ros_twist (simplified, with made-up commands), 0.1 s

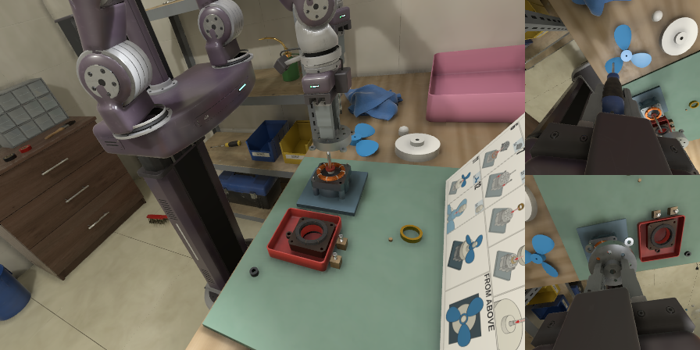R 416 -46 211, 1 0 -100, -2 -100 0, 28. L 352 243 256, 0 0 -100, 77 -63 0, 29. Base. Camera 584 -545 497, -49 66 -57, 87 43 -24

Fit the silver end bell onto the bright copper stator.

right_twist: {linear: {x: -0.018, y: 0.038, z: -0.003}, angular: {x: 0.00, y: 0.00, z: 0.00}}
right_gripper: {position: 0.000}
left_twist: {linear: {x: 0.001, y: 0.004, z: -0.001}, angular: {x: 0.00, y: 0.00, z: 0.00}}
left_gripper: {position: 0.000}
cmd_vel: {linear: {x: 0.000, y: 0.000}, angular: {z: 0.00}}
